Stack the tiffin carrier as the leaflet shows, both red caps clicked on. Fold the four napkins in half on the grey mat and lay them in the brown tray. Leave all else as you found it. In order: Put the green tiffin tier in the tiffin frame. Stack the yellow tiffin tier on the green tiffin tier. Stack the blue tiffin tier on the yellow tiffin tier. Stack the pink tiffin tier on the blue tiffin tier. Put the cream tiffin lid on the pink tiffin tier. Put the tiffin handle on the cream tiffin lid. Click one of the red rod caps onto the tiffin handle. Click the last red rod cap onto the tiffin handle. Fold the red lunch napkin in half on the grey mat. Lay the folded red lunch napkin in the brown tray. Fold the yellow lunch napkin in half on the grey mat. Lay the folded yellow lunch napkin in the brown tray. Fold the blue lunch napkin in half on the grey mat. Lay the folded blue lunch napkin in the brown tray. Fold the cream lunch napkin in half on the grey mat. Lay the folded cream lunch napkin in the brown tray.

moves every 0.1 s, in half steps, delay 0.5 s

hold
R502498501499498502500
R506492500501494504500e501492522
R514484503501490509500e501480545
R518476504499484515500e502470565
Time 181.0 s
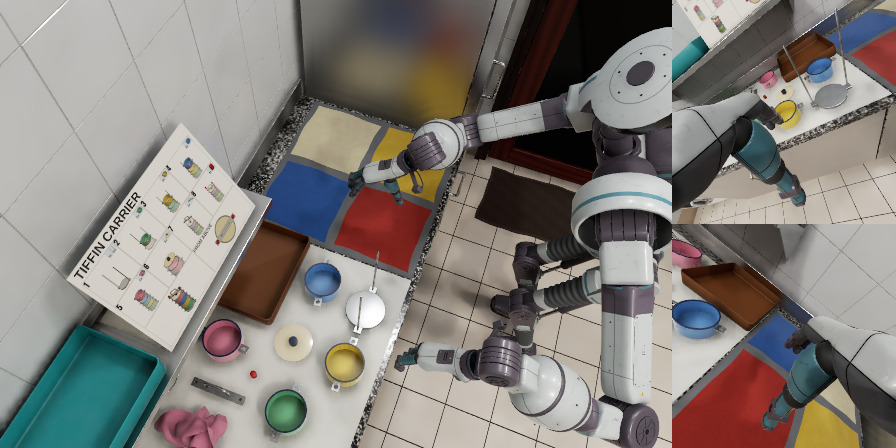C559 R532834477500600501403500525119t521486652i530630654m506630655e609848547 L561835346500600500597500475119t521514652i530370654m506370654e677842315

R523472508498480518500e509468575
R499500502500500500500
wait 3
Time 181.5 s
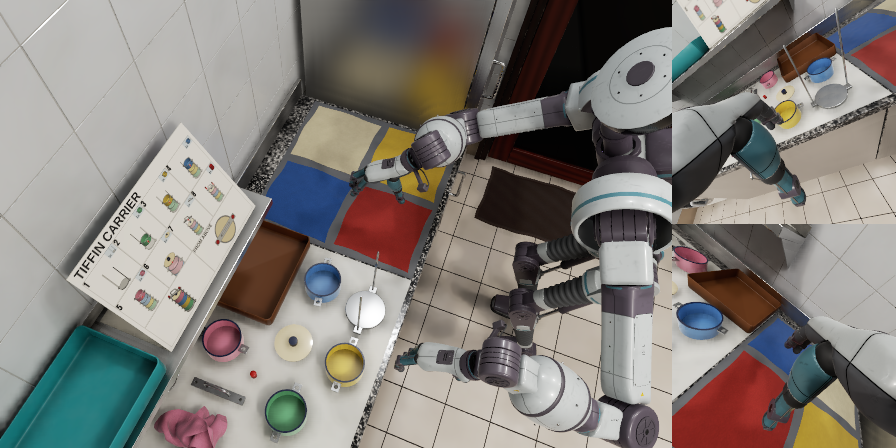C559 R533832477495600501402495520119t521486652i530630654m506630655e609846551 L561835345500600500597500475119t521514652i530370654m506370654e677842315

hold
hold
B500501500
B501505499
B501510497
B502516495
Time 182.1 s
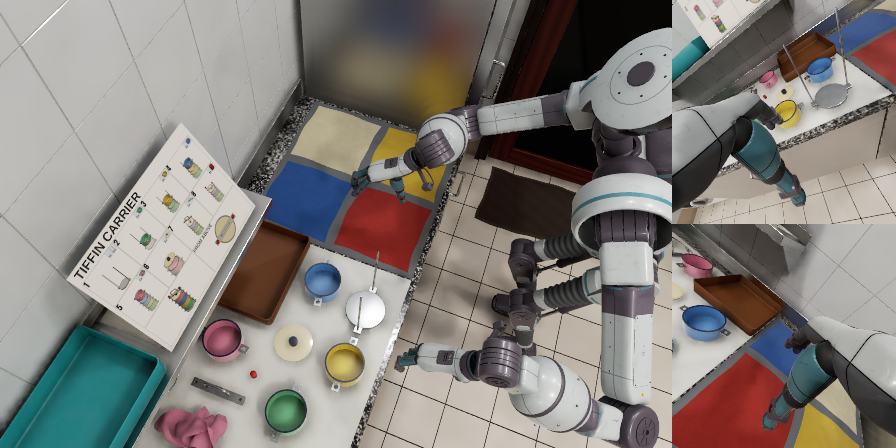C559 R534832476494600500402494519119t521486652i530630654m506630655e609845554 L561835345500600500597500475119t521514652i530370654m506370654e677842315

B503521493
B504525492
B505529491
B505532490
B505535489
B506537488
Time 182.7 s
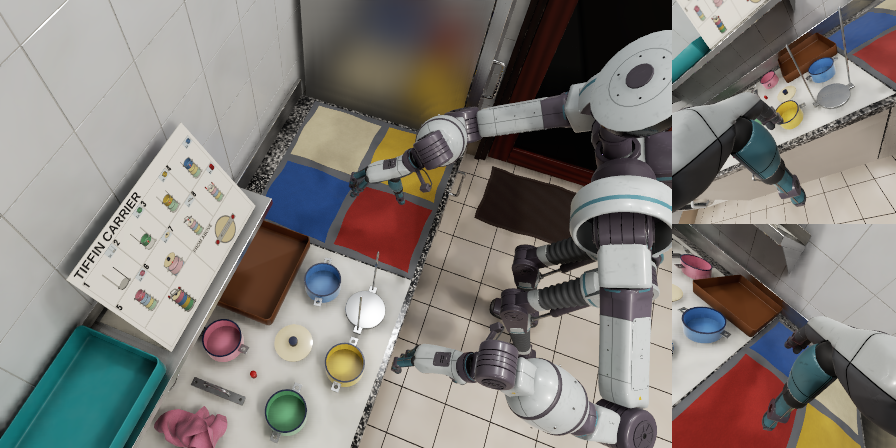C559 R532832474494600500402494520119t521486652i530630654m506630655e608845552 L558835343500600500597500474119t521514652i530370654m506370654e674842312

R501500498 B506539487
B506540487
B506540487
B506539488
B506538488
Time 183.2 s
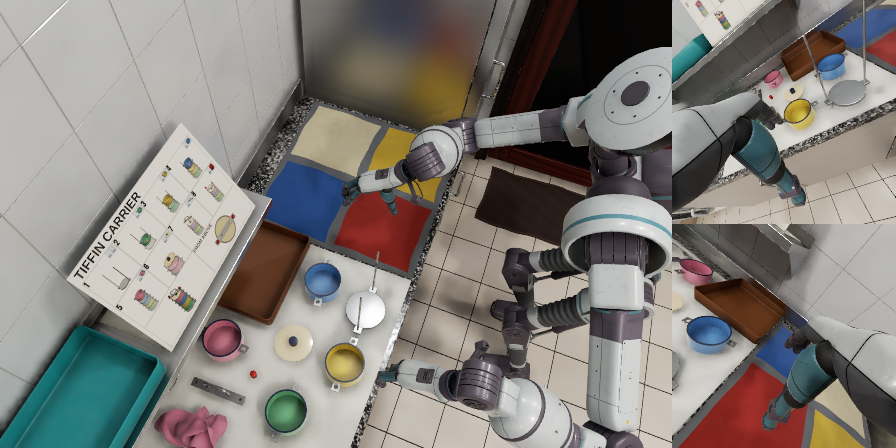C559 R526832465494600500403494523119t521486652i530630654m506630655e605845541 L547835334500600500596500471119t521514652i530370654m506370654e663842299

B506536488
B506533489
B505530490
B504527492
B503523493
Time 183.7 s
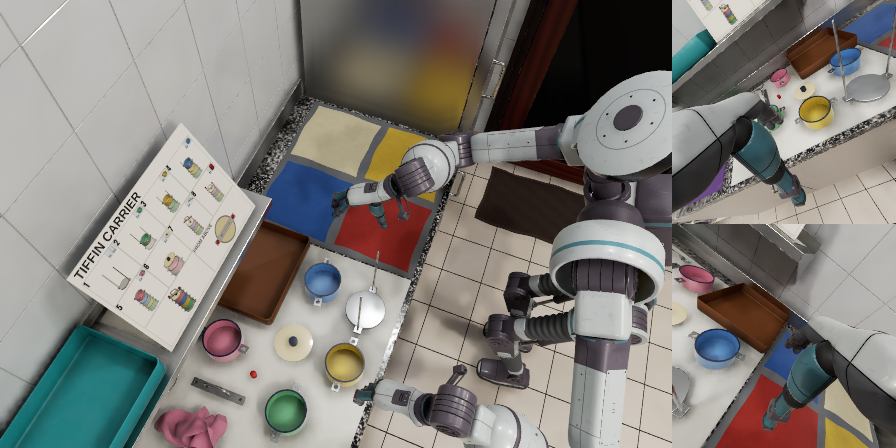C559 R518832455494600501404494527119t521486652i530630654m506630655e600845527 L533835322500600500594500466119t521514652i530370654m506370654e648842283

B502517494
B502512496
B501507498
hold
hold
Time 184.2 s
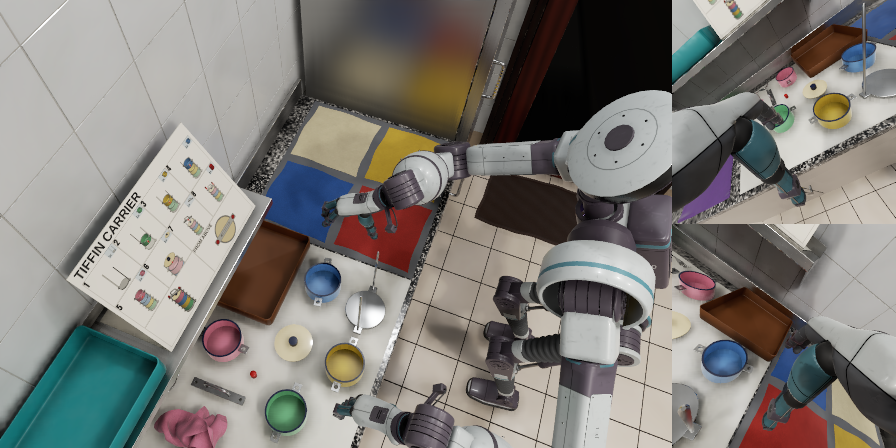C559 R511832447494600501405494531119t521486652i530630654m506630655e596845516 L522835314500600500593500463119t521514652i530370654m506370654e634842270

hold
hold
hold
R492502510500502500500e500492513 L490502503
R487502523500504500500e501480528 L481504506
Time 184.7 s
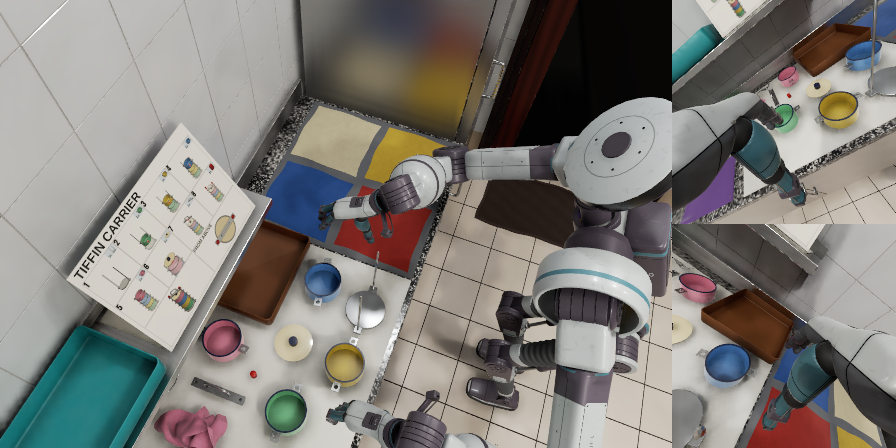C559 R510832445494600501405494532119t521486652i530630654m506630655e594845512 L519835311500600500593500462119t521514652i530370654m506370654e630842266

R480504539502506501500e503462552 L466506511
R473506552501508503500e505448563 L454506515
R464510566501512503500e510460557 L445508518
R459510572499512502500e513478541 L438510520
R459510574499512502500 L435512521
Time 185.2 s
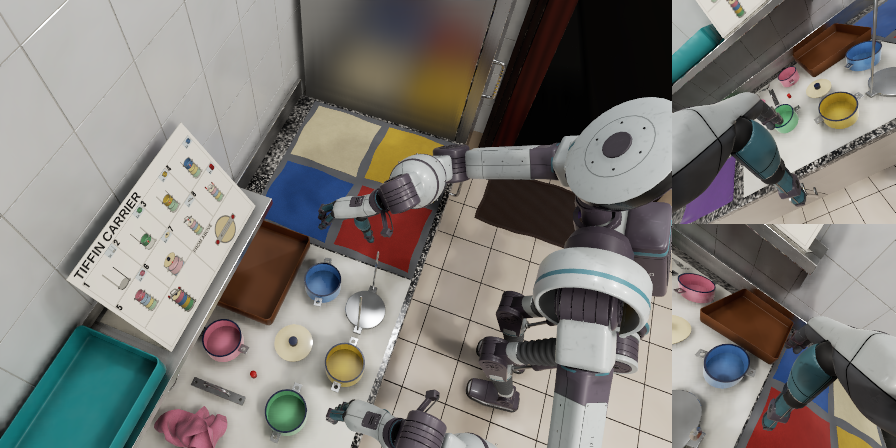C559 R509832446494600501406494532119t521486652i530630654m506630655e594844513 L518835312500600500593500462119t521514652i530370654m506370654e629842266

R459508574501512503500 L433510521
R460510577503514503500 L435510521
R458510576503514503500 L434510523
R458510576501514503500 L434512523
R459510574501512503500e508488520 L435516521
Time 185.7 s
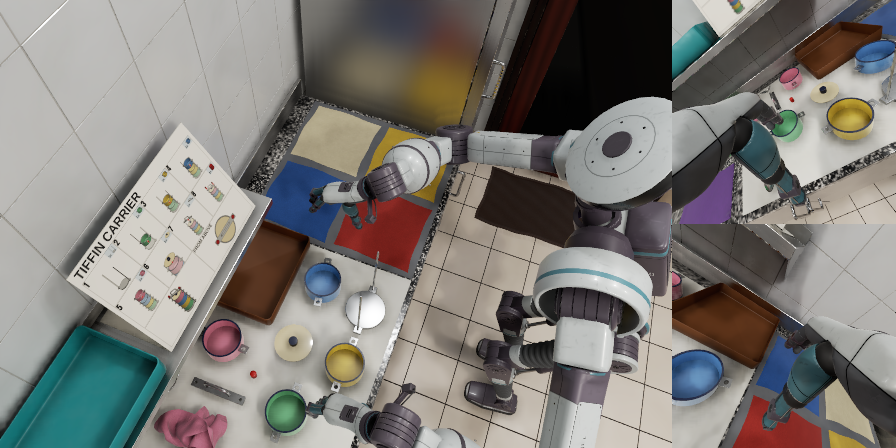C559 R501834460493600503409492540119t521486652i530630654m506630655e596835525 L505838316501600500593499462119t521514652i530370654m506370654e620836264

R459510574502512505500e508486520 L436520519
R459508574502512505500 L438526518
R459508574503514503500 L443534518
R460508575501514503500 L448540515
R463508568501512503500 L455542514
